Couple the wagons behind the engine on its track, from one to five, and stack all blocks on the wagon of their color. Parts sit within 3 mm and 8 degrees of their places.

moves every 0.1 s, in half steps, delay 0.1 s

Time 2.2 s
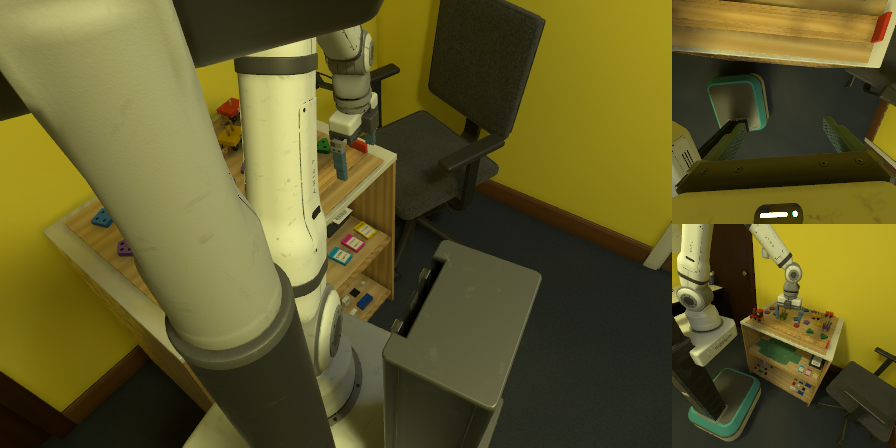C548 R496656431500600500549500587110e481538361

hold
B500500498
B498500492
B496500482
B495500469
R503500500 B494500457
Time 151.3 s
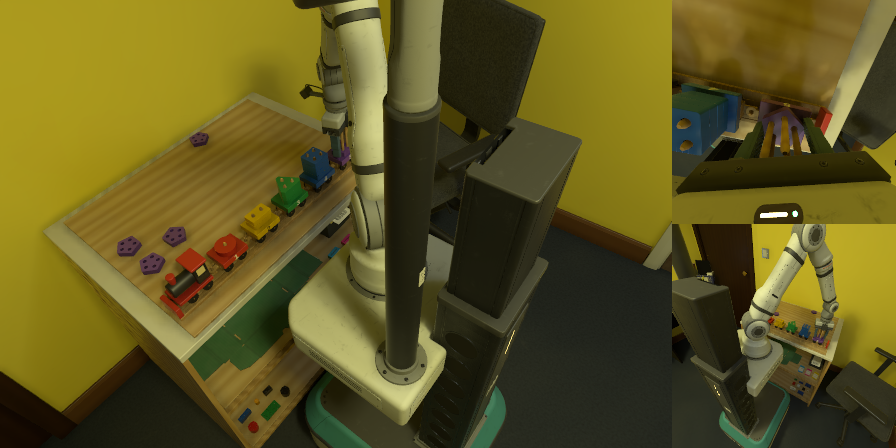C548 R485699495500600500536500593055e497566441

hold
R500500500500500500515
hold
hold
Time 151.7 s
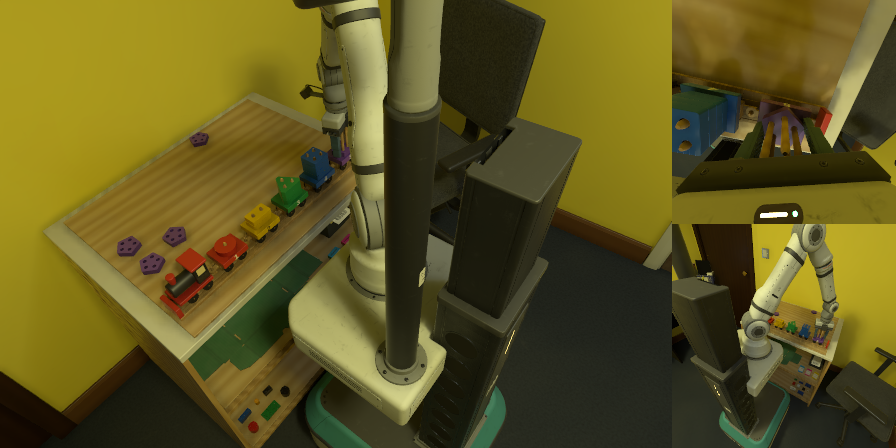C548 R485699495500600500536500593056e497566441

hold
R500496500
R500474500
R500446500
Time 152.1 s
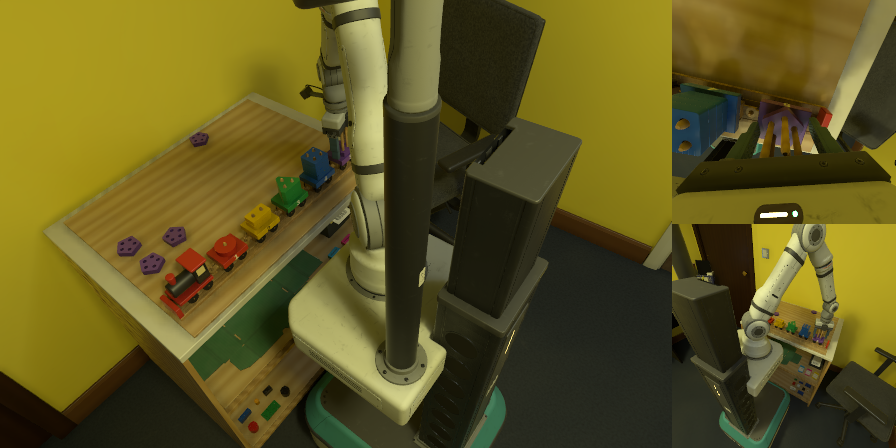C548 R485699495500600500536500593070e497566441

R498416499
R492400494
R468404482500502500500
R441424468500504500500
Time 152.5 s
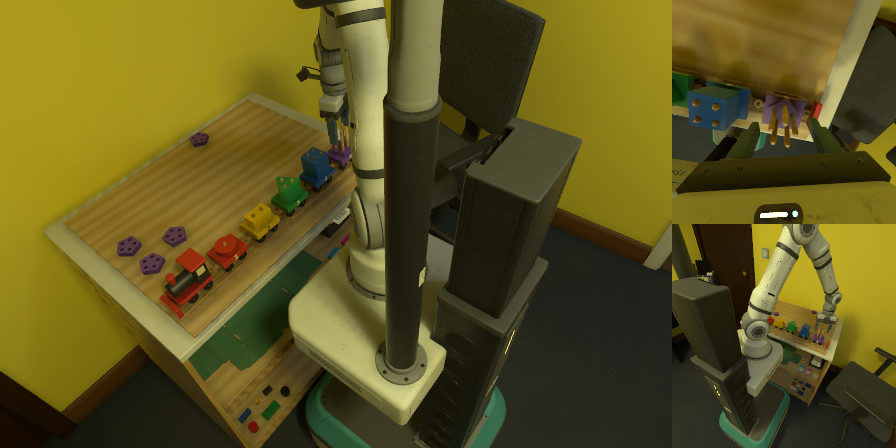C548 R485684494500600500536500593070e499560430

R417460456500506500500
R407490450499508502500
R404514447497508500500
R404524447499506502500
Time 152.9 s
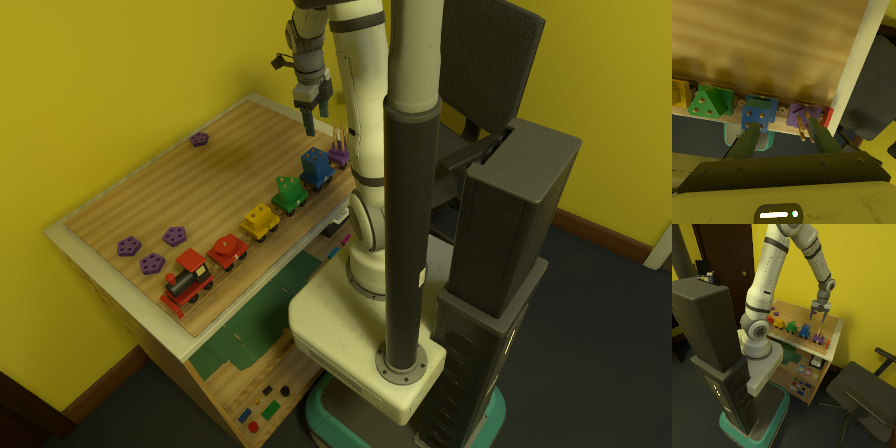C548 R470674486500600500539500592070e496556419

R404530447500506500500
R404532447500506500500
R404532447499506502500
R404532447499508502500
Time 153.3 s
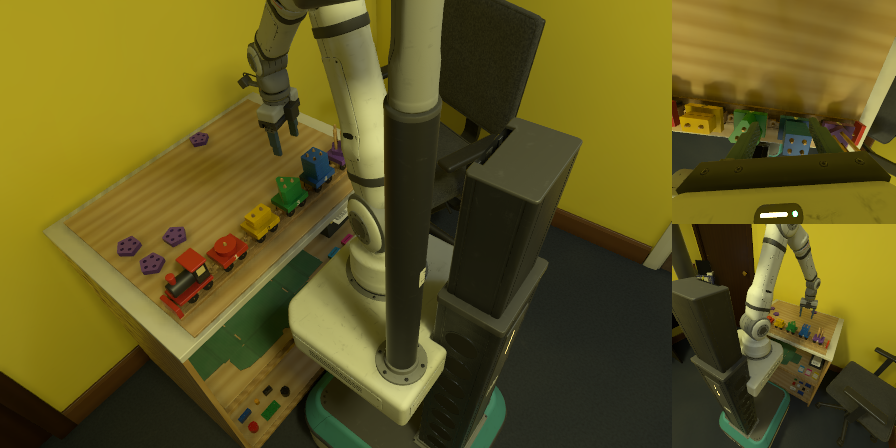C548 R450679475501600500544500590070e488557419

R404532447499508502500
R404532447500506503500
R405532449500506503500
R405530449499506502500
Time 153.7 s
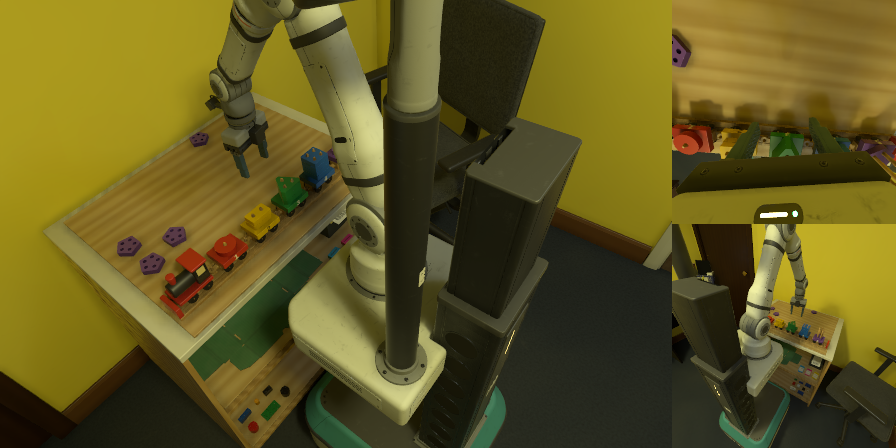C548 R431685464500600500548500588070e478560419

R402532449500508500500
R402532449500508500500
R404532447499506502500
R405530449499506502500
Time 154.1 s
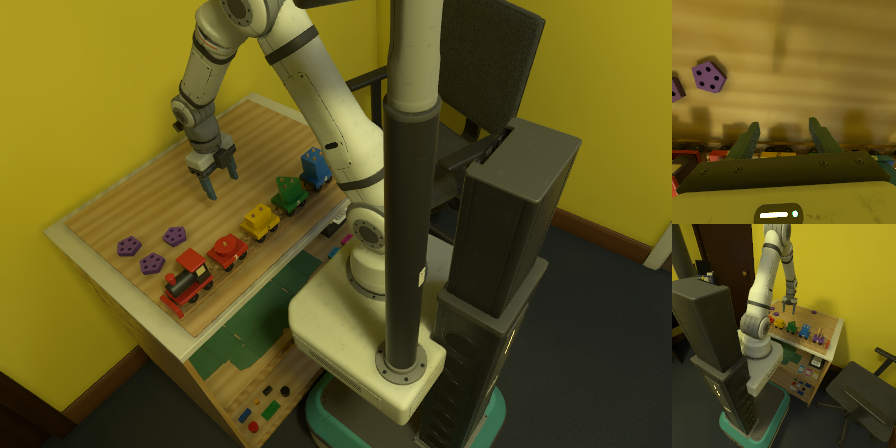C548 R411692453501600500553499585070e464566418

R405532449500506503500
R408534448500506503500
R417536453499506502500
R428534462500506500500
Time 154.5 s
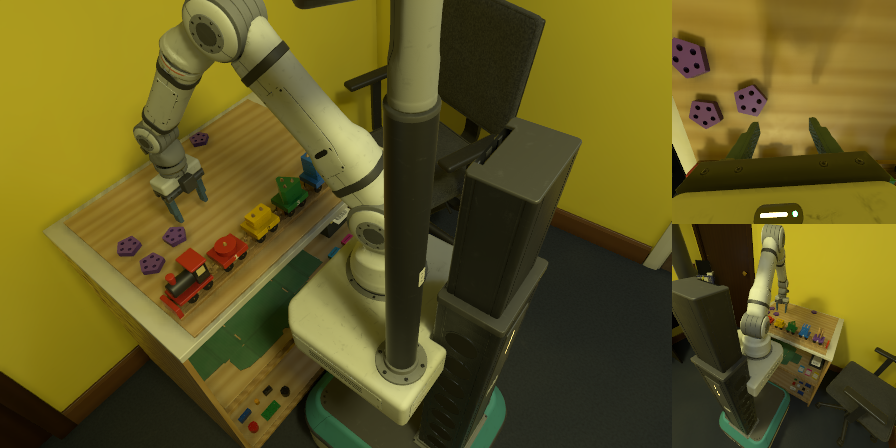C548 R392698442500600500556500583070e451573416

R451530475
R473524486
R491514495
R497504497499500502500
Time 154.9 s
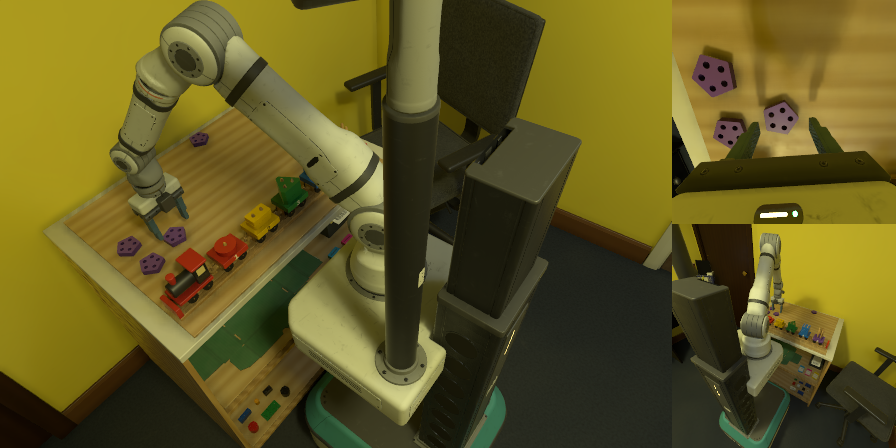C548 R381704436501600500558499581070e442580414

hold
hold
hold
hold
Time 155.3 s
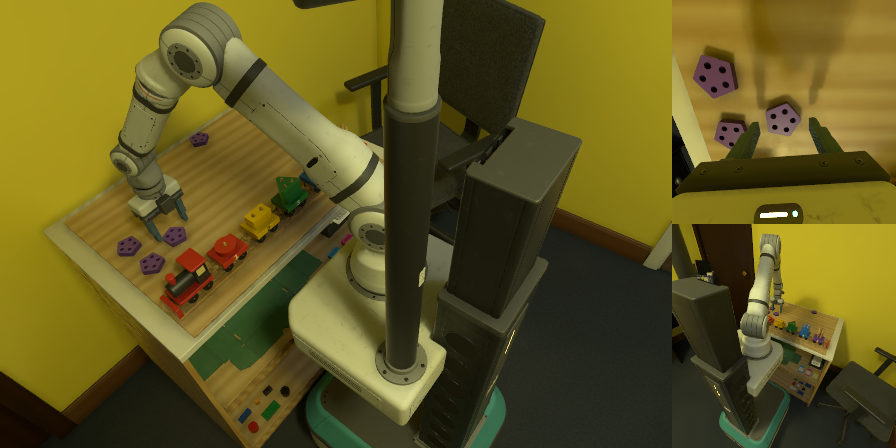C548 R380705436500600500558500581070e442580414

R502518501
R502534501
R500536500
R501526498
R501514498
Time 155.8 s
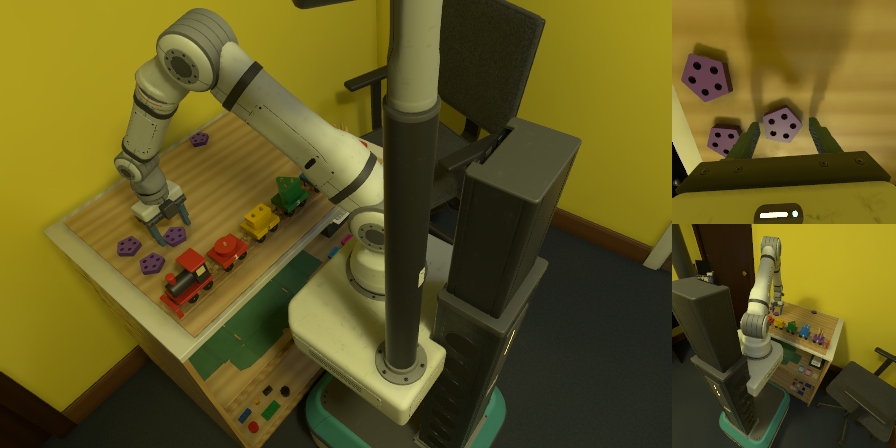C548 R380710436500600500558500581070e439583415

hold
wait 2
R500498500500500500460
R500500500500500500460
R500500500502500501460
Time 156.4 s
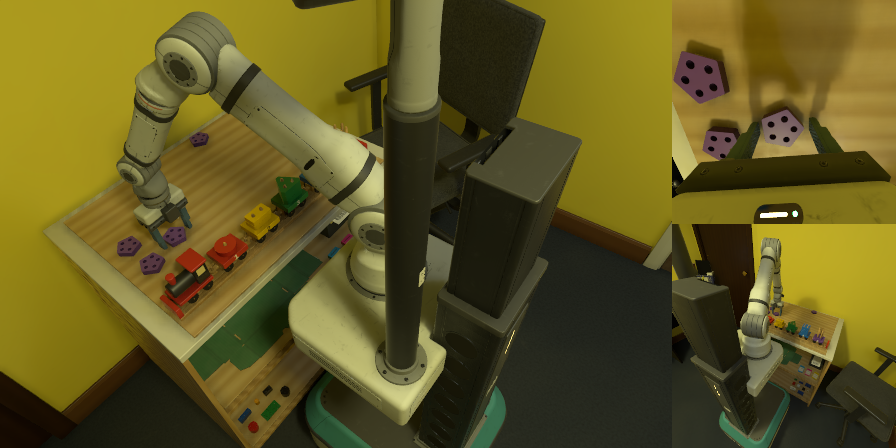C548 R381712436500600500558500581070e438584415

R500500500500500500460
R500498500500500500460
R500500500500500500490
R502486501500500500490
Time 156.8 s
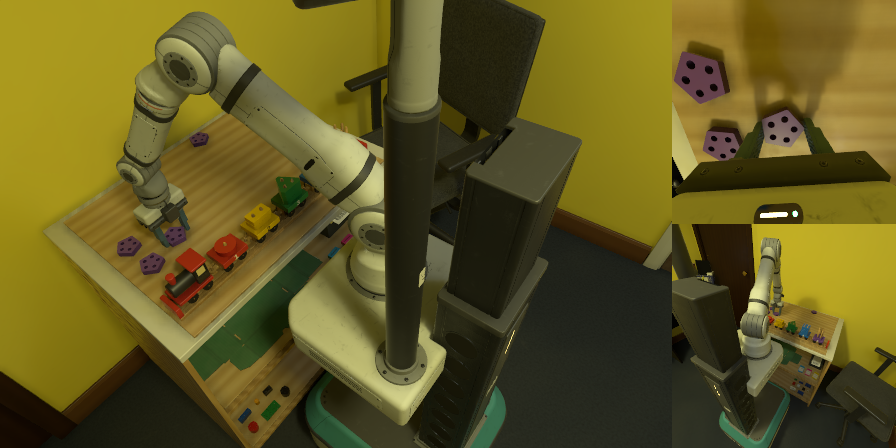C548 R380712436500600500558500581055e438584415

R502460501500500500490
R512432507
R529414516500498500500
R553414527
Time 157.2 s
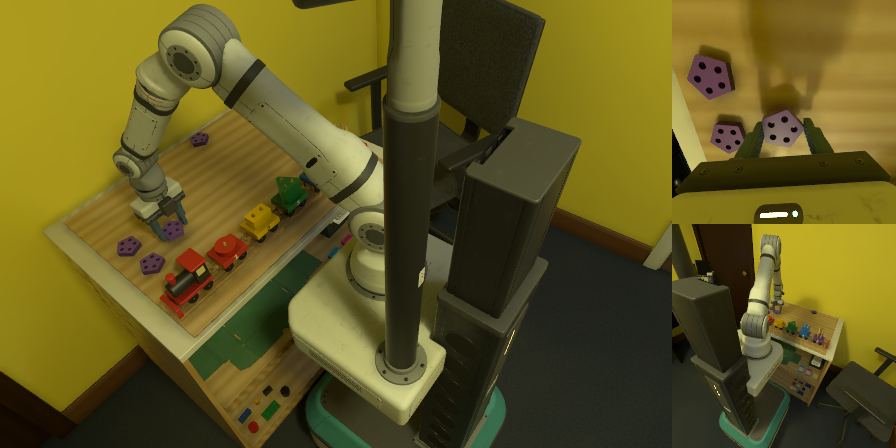C548 R381705436500600500558500581055e442580414

R572428538500496500500
R586448547500494500500
R593464550501492498500
R596474553500492497500
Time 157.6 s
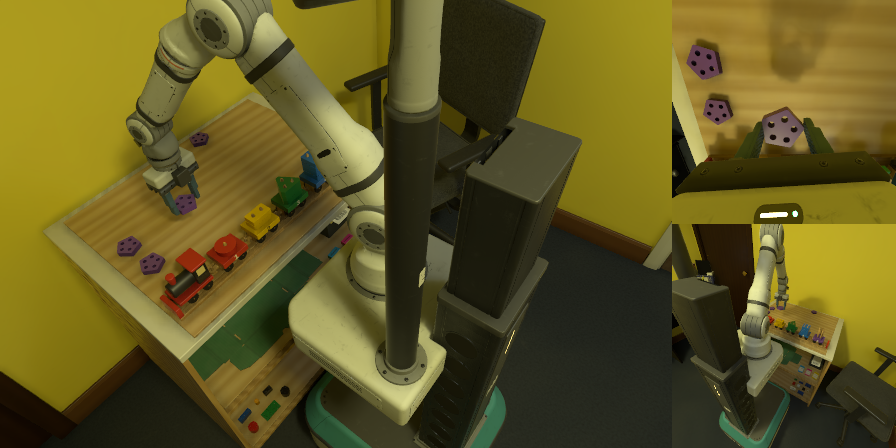C548 R395690444499600500556501583055e457569414

R598480554500494497500
R598484554500494500500
R598484554501492498500
R598484554501492498500
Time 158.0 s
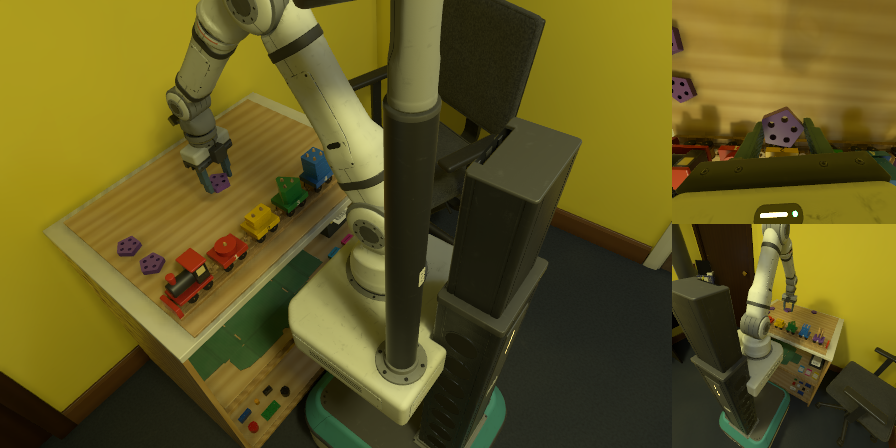C548 R415686455499600499552501586055e470563417

R598484554501494498500
R599484555500494500500
R599484555501494498500
R598484554501492498500
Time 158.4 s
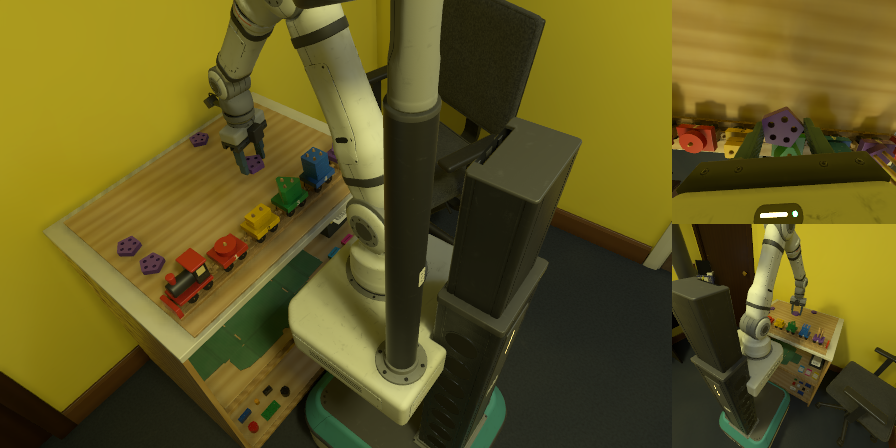C548 R435682466499600500547501588055e481559418

R598484554501492498500
R598484554501494498500
R599484555501494498500
R599486555501492498500
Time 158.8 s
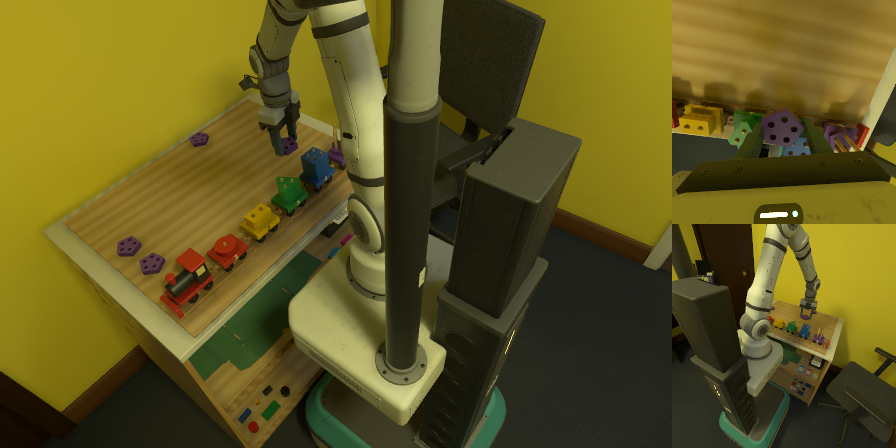C548 R455679477499600500543500590055e490557419

R599486555500492500500
R594490553500494500500
R585494548500494497500
R566500539
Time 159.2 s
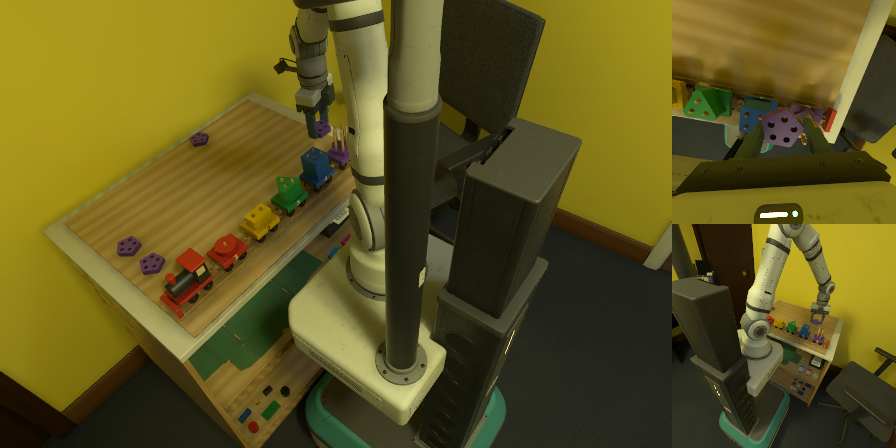C548 R475676488499600500538501592055e498557422

R545506527501496498500
R524508515
hold
hold
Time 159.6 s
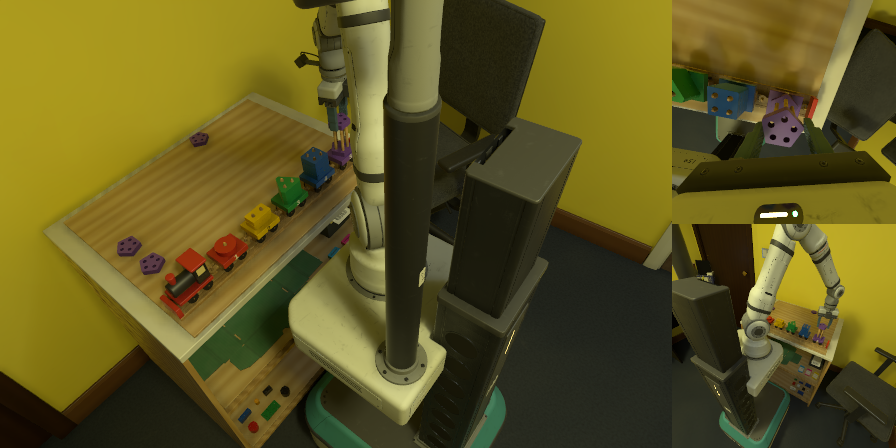C548 R485677494500600500536500593055e500558426

hold
hold
R500506500
R500514500
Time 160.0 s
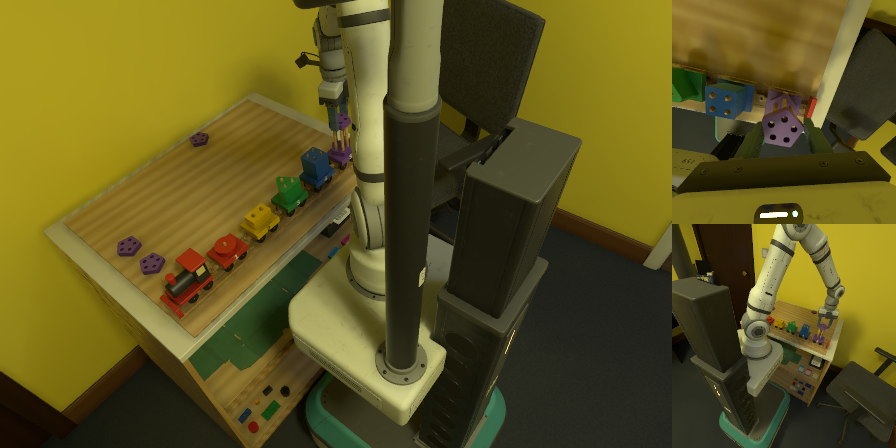C548 R485677495500600500536500593055e500558426

R500520500
R500524500
R500534500
R500546500
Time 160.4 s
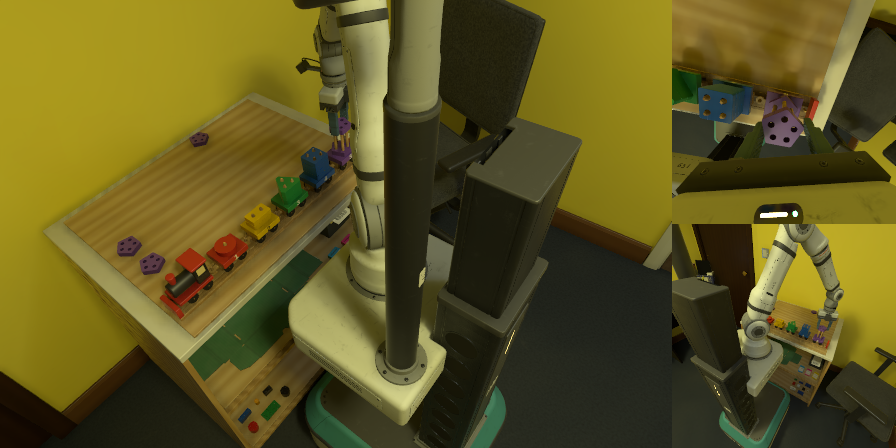C548 R485682495500600500536500593055e500559428

R500552500
R500552500
R498544499
R500532497
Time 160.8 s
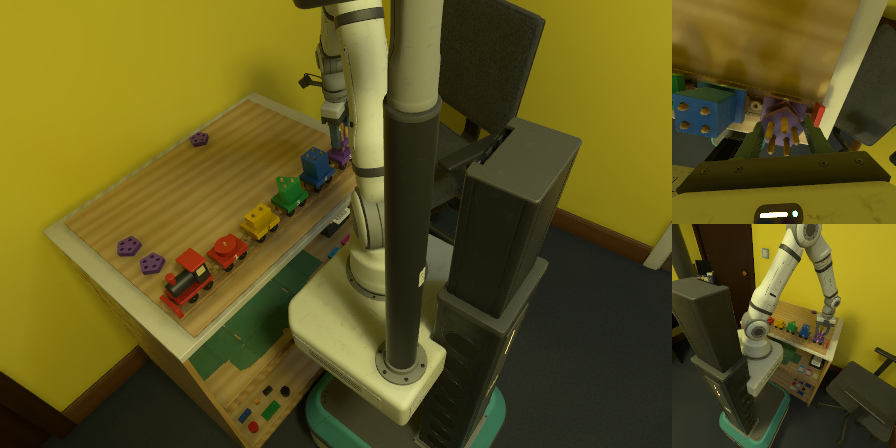C548 R485692495500600500536500593055e498563435

R501516498
hold
R500500500
hold
